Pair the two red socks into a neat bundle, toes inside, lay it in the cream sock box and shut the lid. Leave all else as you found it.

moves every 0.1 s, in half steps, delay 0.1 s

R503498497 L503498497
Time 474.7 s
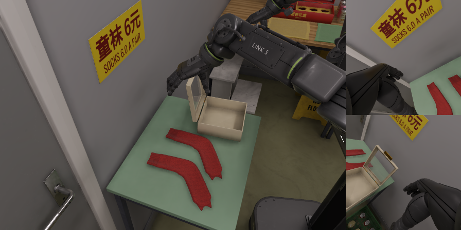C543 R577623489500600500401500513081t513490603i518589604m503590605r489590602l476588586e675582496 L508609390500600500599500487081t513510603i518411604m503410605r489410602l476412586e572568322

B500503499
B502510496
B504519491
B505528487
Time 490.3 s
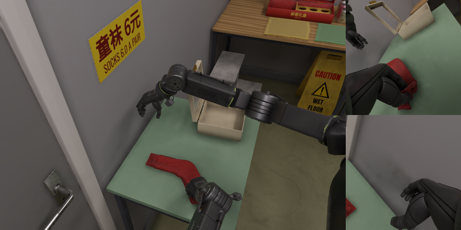C543 R474666426497600500402497521046t513510605i518569605m503568605r489569602l477571592e569640404 L518698360497600508530508405003t512473605i518458605m503458605r489461602l476457592e499647264

R501498499 L497472516491500498500t500491499i500504499m500504500
L493460523490500496500t501493498i500502499m500501499
L494456524490500496500t501488497i499506498m500504498
L497468516t502483494i499508496m500505497
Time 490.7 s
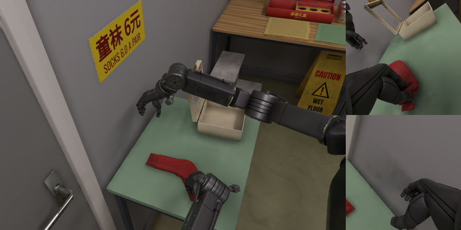C543 R474665426497600500402497521046t513510605i518569605m503568605r489569602l477571592e569640404 L517695362499600503530504405000t512472606i518458605m503459606r489462602l476460592e498643268

L499482507t502482494i499509497m501506498
hold
hold
Lm500505497
L501498499500498500500
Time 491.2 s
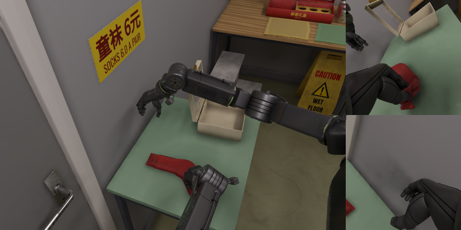C543 R474665426497600500402497521046t513510605i518569605m503568605r489569602l477571592e569640404 L516691365500600501530501405000t513470605i520458606m504460606r489462602l476460592e498640271

L498490509496496499500
L492482520493492499500t501483494
L486474536489486498500
L482474546486482495500
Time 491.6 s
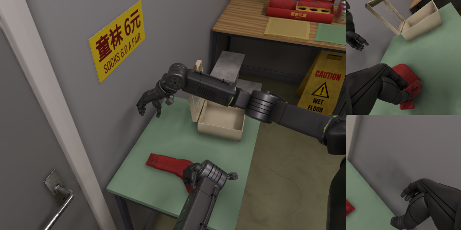C543 R474665426497600500402497521046t513510605i518569605m503568605r489569602l477571592e569640404 L515689367501600498533498406000t513470605i520458606m503461606r489462602l476460592e498639273

L478480553484480494500
L477490552484478494500
L475502548485478492500
L476512541487480494500
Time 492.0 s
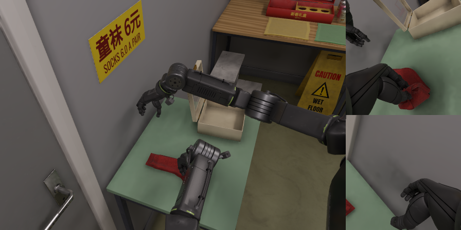C543 R474666427497600500402497521046t513510605i518569605m503568605r489569602l477571592e569640404 L512686376506599488544487411000t513470605i520458606m503461606r489462602l476460592e502635285

L478522534490482493500
L482528529491484495500
L485528522493486496500
L488524516494490497500
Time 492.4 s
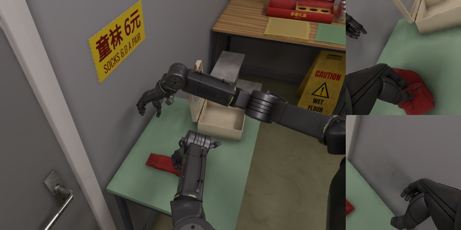C543 R474666426497600500402497521046t513510605i518569605m503568605r489569602l477571592e569640404 L508690382512598482552479417000t513470605i520458606m503461606r489462602l476460592e508636294

L489514512t501487496i498505498m501501499r500497500l500498500
L492506509t500491498i498502499m500498499r500496500l500496500
L492500509t500501499i499492501m500490500r499489500l500490500
L495500509t500497499i499498499m500495499r500495500l501496500
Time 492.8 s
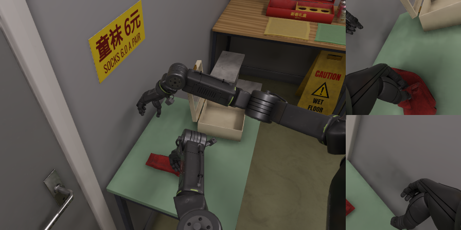C543 R474665426497600500402497521046t513510605i518569605m503568605r489569602l477571592e569640404 L506693385514597480555476420000t512469605i519456606m503458606r489459602l476457592e512637299

L495498509t500503499i499493498m500491499r500492500l501494500
L493498507t500501500i499498499m500498500r501498500
L493498507t500507500i500493500m500493500r500493500l500495500
L493498510t500511500i500489501m500490501r500490500l500491500
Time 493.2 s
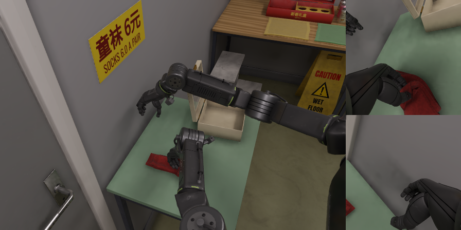C543 R474666426497600500402497521046t513510605i518569605m503568605r489569602l477571592e569640404 L505693387514597480555476420007t512470604i517451604m503450605r489451602l477450592e514637301

L491498513503500503500t500514500i500486500m500486500r500489500l499486500
L488494516507500504500i500490500r500489500
L489484515510500507500l500492499
L491472510512500508500e494486497
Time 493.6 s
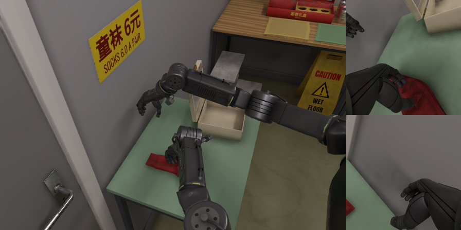C543 R474666427497600500402497521046t513510605i518569605m503568605r489569602l477571592e569640404 L502693390512598482555478420035t512484605i518437605m503436605r489437602l476436592e516637303

R501500493 L493460502513500509500e481478485
R501502490 L495452493515502511500
R501510482 L496450475516508509500
R500520470 L492454455515512508500
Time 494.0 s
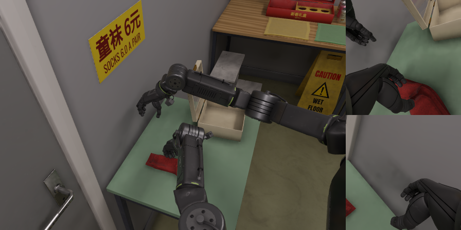C543 R474666426497600500402497521046t513510605i518569605m503568605r489569602l477571592e569640404 L501686391506599490556488418037t512485605i518436605m503436605r489435602l477434591e513633301

R501532455 L487464431515518508500
R500542441e511528497 L483474412516524509500
R499550429e510534492 L478484396519530509500
R499558424 L475490385519536509500
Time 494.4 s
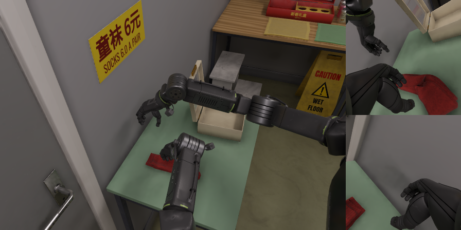C543 R474671419496600500402496521046t513510605i518569605m503568605r489569602l477571592e571644404 L499681382501600498548498412037t512485605i518436605m503436605r489435602l477434591e502632286

R499562418 L473494378519538506500e459508349
R499562418 L473498378517536505500e473506348
R499554426 L475498391517532502500e485500368
R500544438 L477498409514528502500
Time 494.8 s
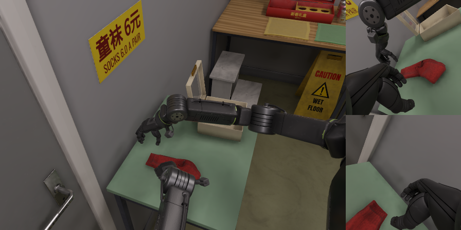C543 R474683404497600501402497521046t513510605i518569605m503568605r489569602l477571592e572651401 L493679359496599512525512404037t512485605i518436605m503436605r489435602l477434591e494634260

R500528462 L485498443510518501500
L493500472
hold
R503500500
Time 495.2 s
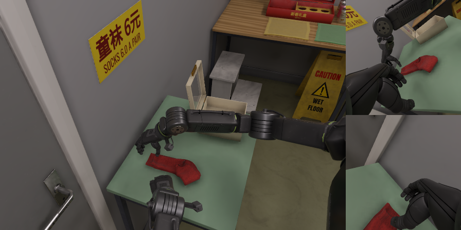C543 R473688398497600501402497521046t513510605i518569605m503568605r489569602l477571592e572655399 L491679350497598518516518403037t512485605i518436605m503436605r489435602l477434591e494633245

hold
R504500498
R506516500
R508534500
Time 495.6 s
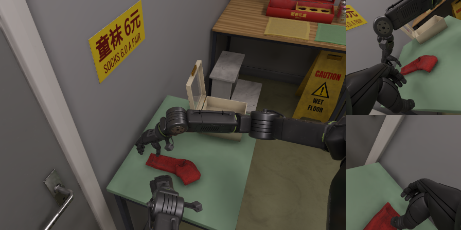C543 R473688398497600500402497521046t513510605i518569605m503568605r489569602l477571592e572655399 L491679350497598518516518403037t512485605i518436605m503436605r489435602l477434591e494633245

R508544500
R507542498
R504536498
R504530498t500503500i500497500m500497500r500497500l500498500
